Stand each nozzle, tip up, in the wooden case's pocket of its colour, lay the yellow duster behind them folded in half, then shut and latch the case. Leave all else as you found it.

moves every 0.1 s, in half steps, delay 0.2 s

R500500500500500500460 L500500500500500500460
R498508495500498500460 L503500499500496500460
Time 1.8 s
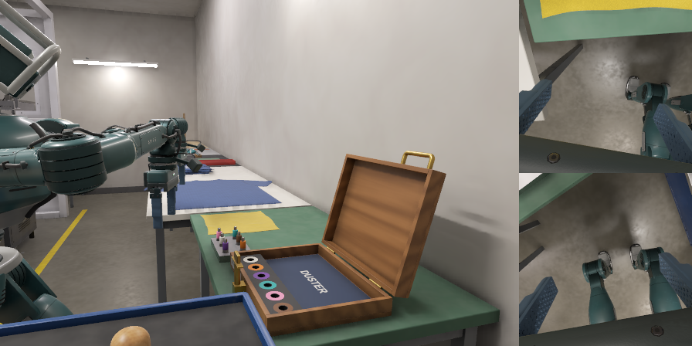C509 R439562458500600499498499400110e423516385 L426560558501600500498500400110e357519587

R497522485500494500460 L505500498499488502460
R496538475500488500460 L509500496498478503460
R497550469502486501460 L511500493495470504460
R496548470502486501460 L513500493495464504460
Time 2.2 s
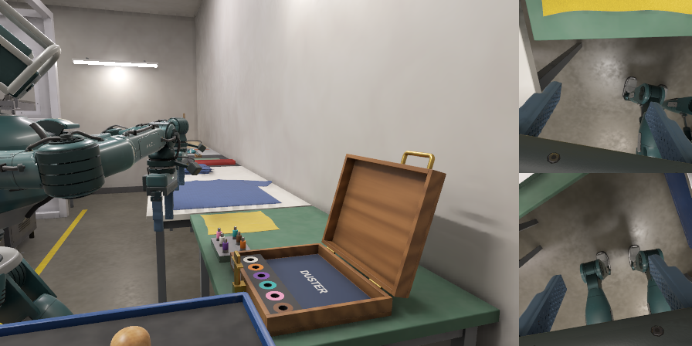C509 R439565456500600499501499400085e423517384 L426559558500600499504499400087e357519587

R498536476500490500460 L515500494494462506460
R497522485500494500468 L516500493494462506466
L516500493495464504500
L516500493497464505500
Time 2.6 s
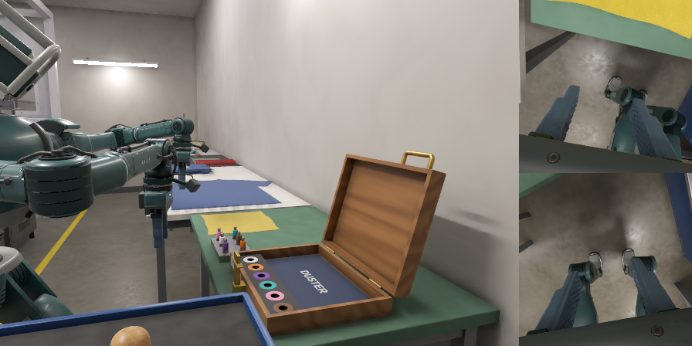C509 R438574450500600500510500401045e422523377 L430560556496600494533496406046e362518586

L513500493496462507500
L516500493494462506500
L516500493495462504500
L516500493495462504500
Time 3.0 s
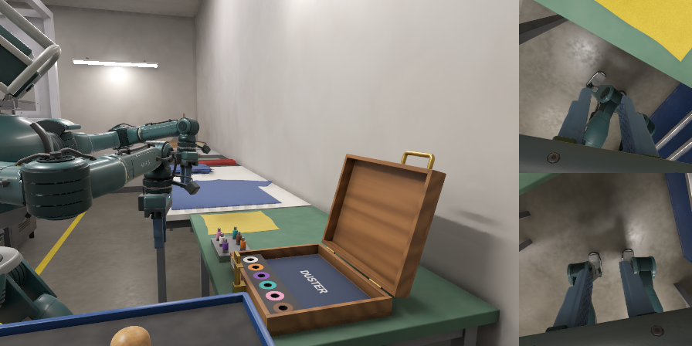C509 R438574450500600500510500401031e422524376 L433560555494599489558495419030e366517585

L516500493495462504500
L516500493495464504500
L516500493497464505500
L516502493496464507500
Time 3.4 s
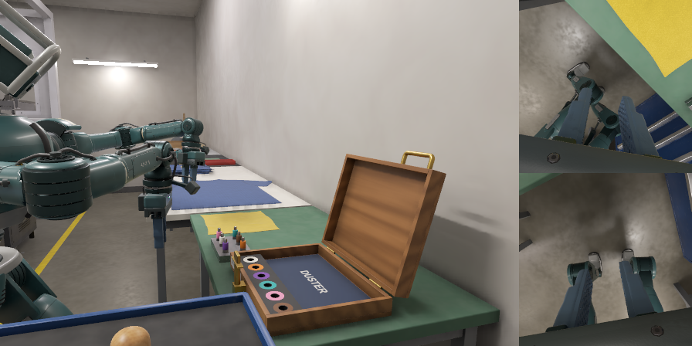C509 R438574450500600500510500401031e422523376 L436559553494599485576494436030e368517585

L517504491494462506500
L520510493495462504500e506492497
L523520492495464504500
L524526490495464504500
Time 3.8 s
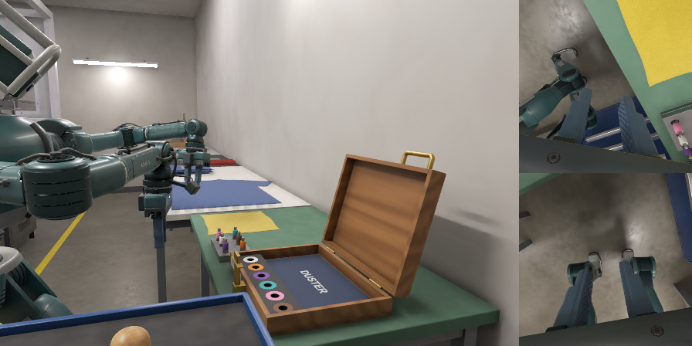C509 R438574450500600500510500401031e422523376 L439560552495598480591496459030e370517584

L524534490495464504500
L520530493496470502500
L515522494498480503500
L509512496499488502500
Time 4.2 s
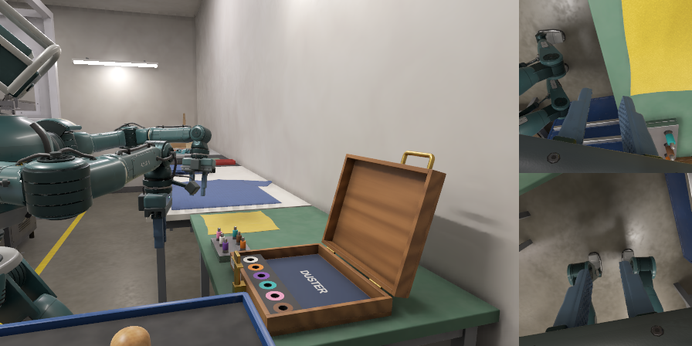C509 R438574450500600500510500401031e422523376 L445567550498597475599499487030e373517583

L505506498
hold
L500500500500500500500
hold
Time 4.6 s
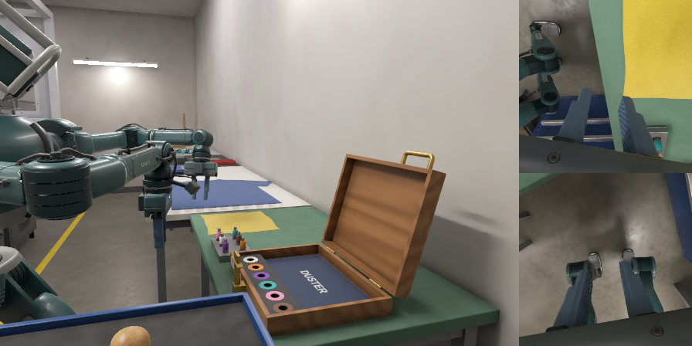C509 R438574450500600500510500401031e422523376 L446568549498597474600500492030e374517583

B504502502
B513507507
B525513514
B537519520
B546524525
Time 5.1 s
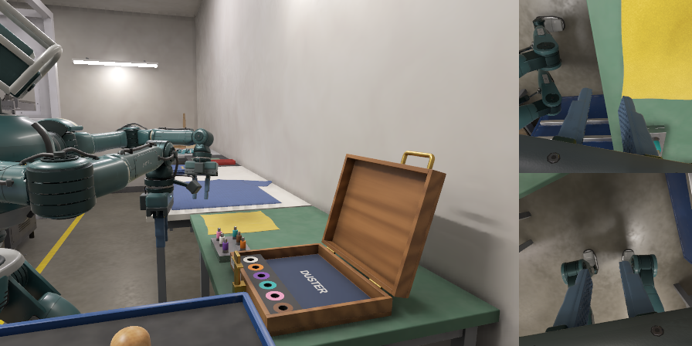C509 R441574453500600500512500401031e428523381 L448568552499597474600500493030e377517586

B553528529
B555530530
B554529530
B549527527
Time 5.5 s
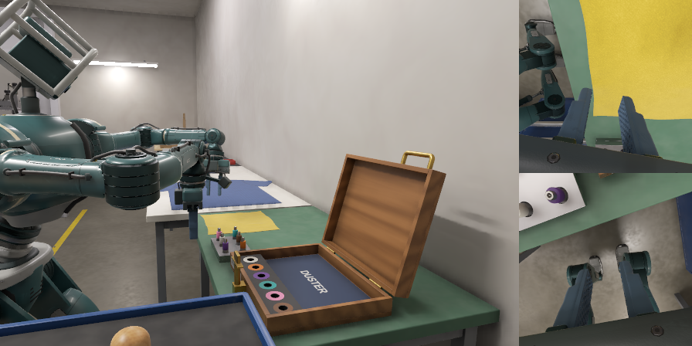C509 R461574472500600500519500402031e455523400 L460568571501597474600500501030e387517600

B542522523
B532517518
B520510511
hold
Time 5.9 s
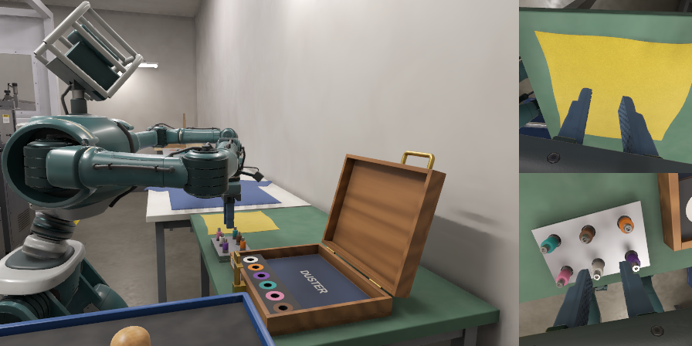C509 R479574492500600500527500404031e477523418 L471569591502597474600500509030e395517613

hold
hold
hold
hold
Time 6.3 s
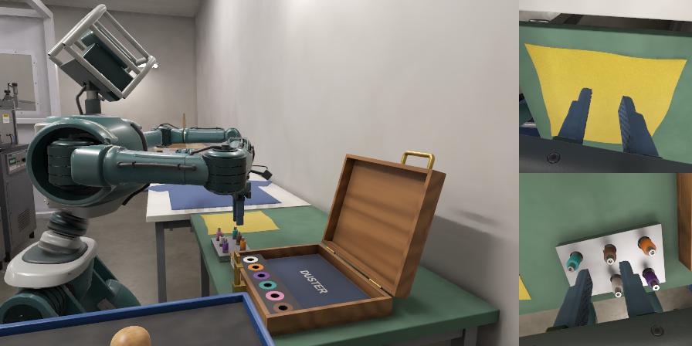C509 R482574495500600500528500404031e479523420 L472568594503597474600500510030e396517615

hold
hold
E490499
E464495
E433491
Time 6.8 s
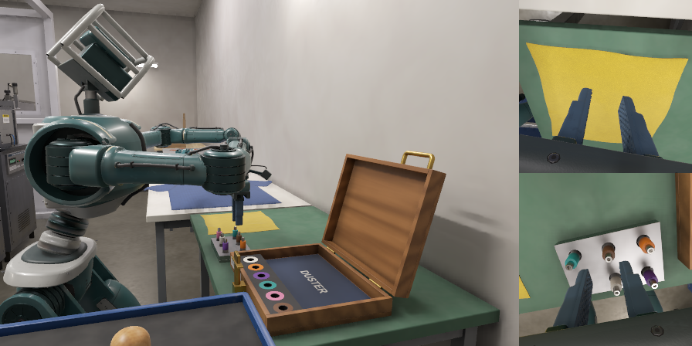C509 R482574495500600500528500404031e479523420 L473568594503597474600500510030e396517615

E409488
E406488
E425491
hold
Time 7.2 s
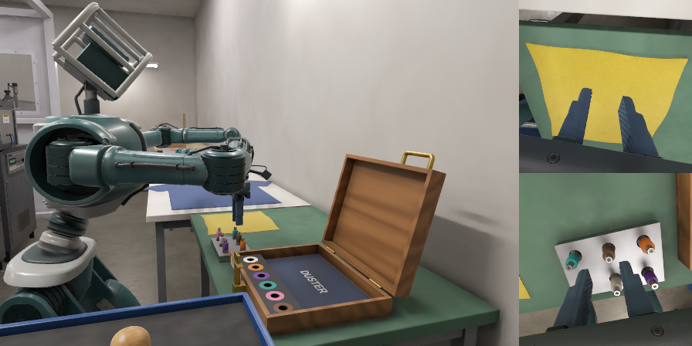C509 R482574495500600500528500404031e479523420 L473568594503597474600500510030e396517615

hold
hold
hold
hold
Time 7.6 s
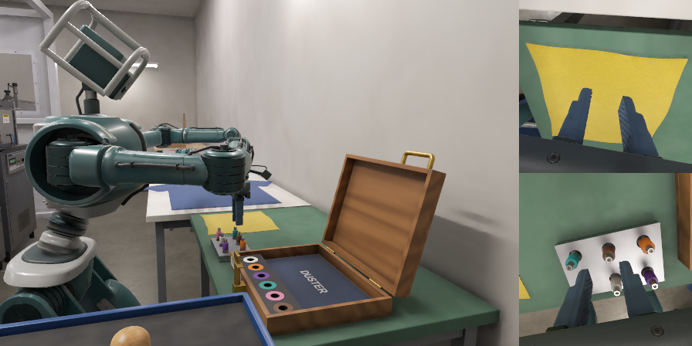C509 R482574495500600500528500404031e479523420 L473568594503597474600500510030e396517615

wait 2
R503516497
R507532495498500500500
R508546493498502500500
R505552495
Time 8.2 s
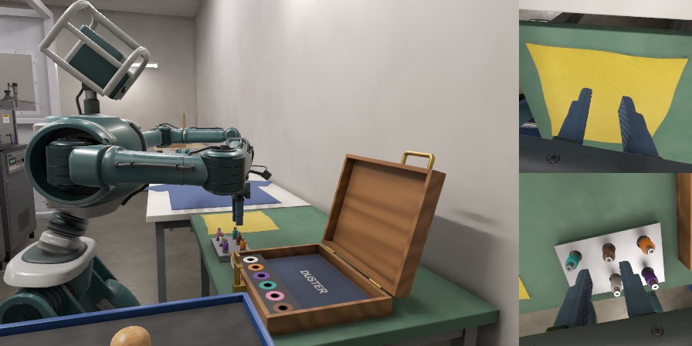C509 R482575495500600500528500404031e479524420 L473568594503597474600500510030e396517615

R502546498
R502534500
R500516500
hold
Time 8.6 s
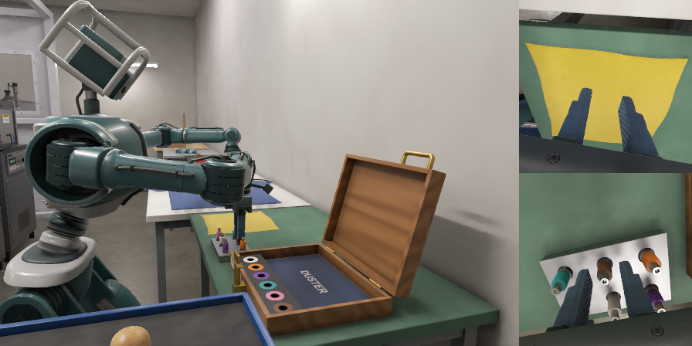C509 R483585494500600499527499404031e479529419 L473568594503597474600500510030e396517615

R500500500
R500500500500500500479
hold
hold
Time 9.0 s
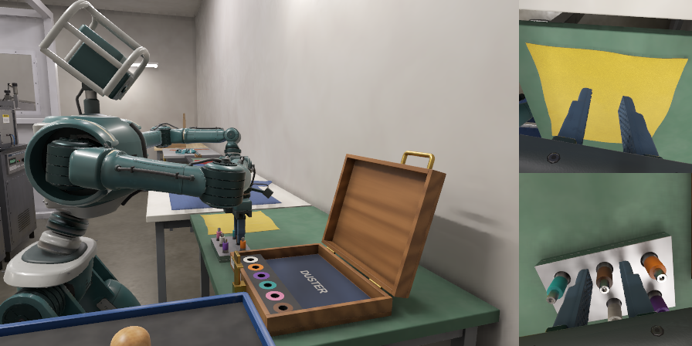C509 R483587494500600499527499404031e479530419 L473568594503597474600500510030e396517615

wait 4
R500500500500500500490
hold
hold
hold
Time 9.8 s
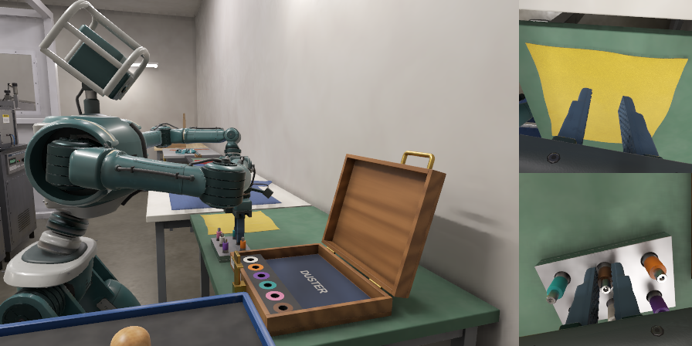C509 R483587494500600499527499404015e479530419 L473568594503597474600500510030e396517615

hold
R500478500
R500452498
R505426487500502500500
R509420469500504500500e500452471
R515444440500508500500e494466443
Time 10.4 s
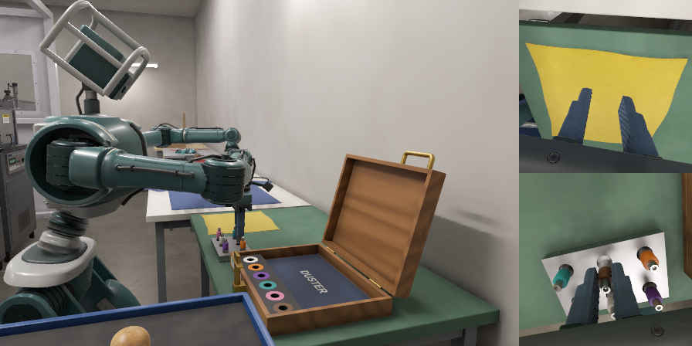C509 R483581494500600499527499404015e479528419 L473568594503597474600500510030e396517615

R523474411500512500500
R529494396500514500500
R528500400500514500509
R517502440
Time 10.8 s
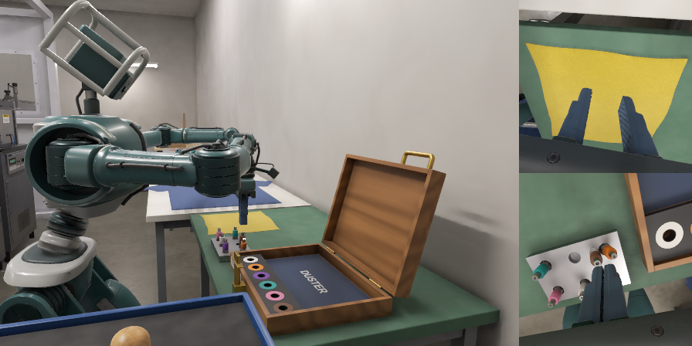C509 R488571476501600500519500402000e476522402 L473568594503597474600500510030e396517615

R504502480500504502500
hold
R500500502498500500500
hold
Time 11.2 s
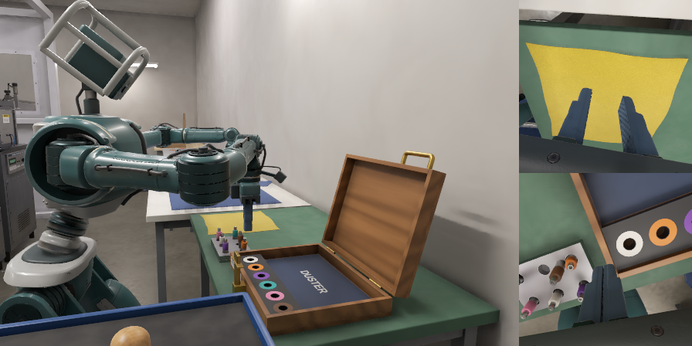C509 R490571469500600500515500401000e473523395 L473568594503597474600500510030e396517615

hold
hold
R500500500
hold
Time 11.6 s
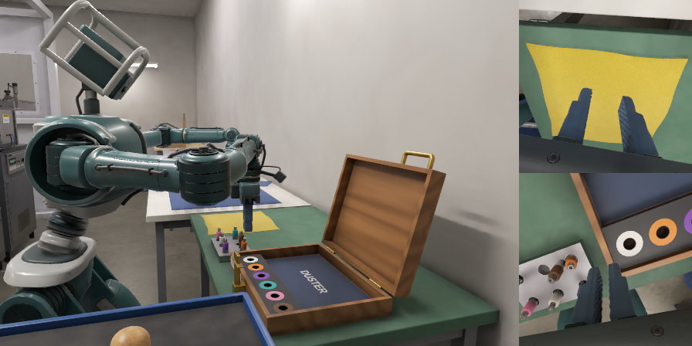C509 R490571469500600499515499401009e474523396 L473568594503597474600500510030e396517615

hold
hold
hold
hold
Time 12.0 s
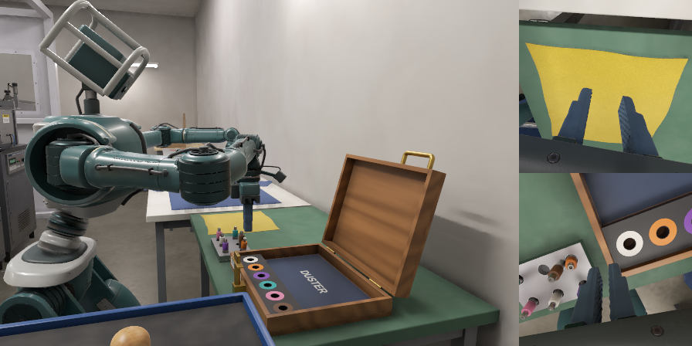C509 R490571469500600499515499401009e474523396 L473568594503597474600500510030e396517615

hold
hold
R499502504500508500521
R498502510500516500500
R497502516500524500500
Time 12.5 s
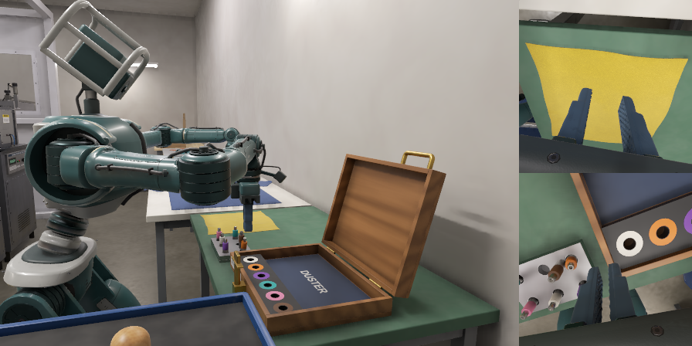C509 R490571469500600499513499401010e474523396 L473568594503597474600500510030e396517615

R494504517500532500500
R494504519500536500500
R493504521502536500500
R495504523502536500500
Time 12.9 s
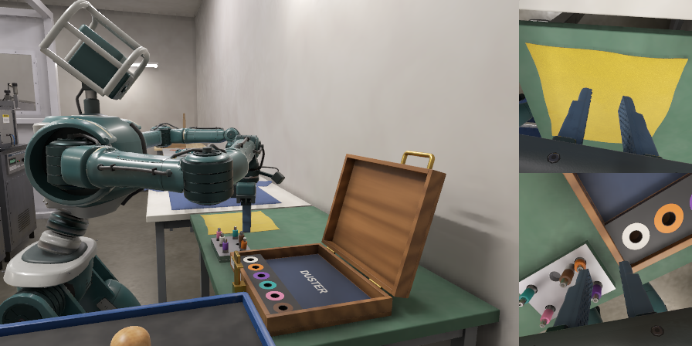C509 R489572472500600499494499400030e475523398 L473568594503597474600500510030e396517615

R495504522500538500500
R495504522500538500500
R493504521500536500500
R493504521500536500500
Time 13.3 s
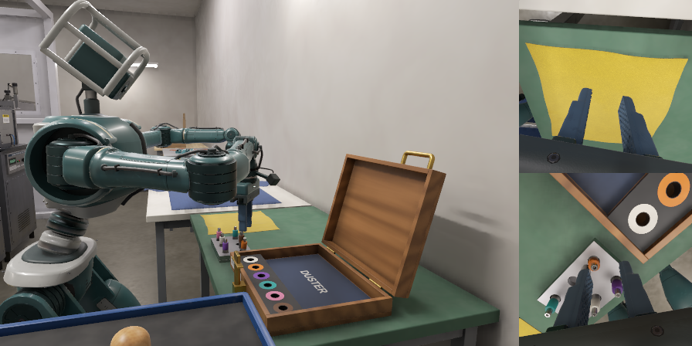C509 R488572476500600500467500406030e476524402 L473568594503597474600500510030e396517615

R493504521500536500500
R495506522502536500500
R495504522502536500500e504500519
R494504519500536500500e504498519
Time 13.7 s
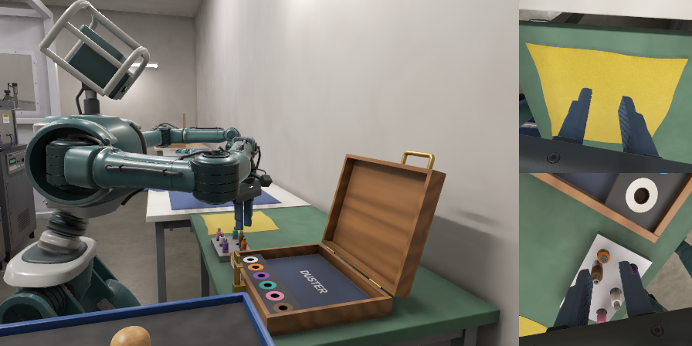C509 R487573482500600500441500420030e477525407 L473568594503597474600500510030e396517615

R494504517500532500500e504494519
R497504514500526500500e503500515
R498500510500518500500
R499500506
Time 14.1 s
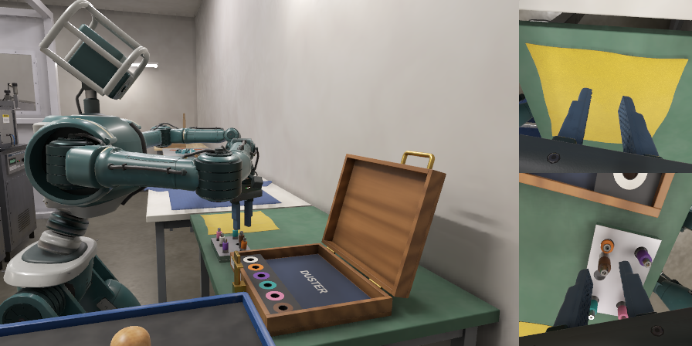C509 R486574485500600500423500436030e478525411 L473569594503597474600500510030e396517615

R500500502500502500500
hold
hold
R498522500
R498542500
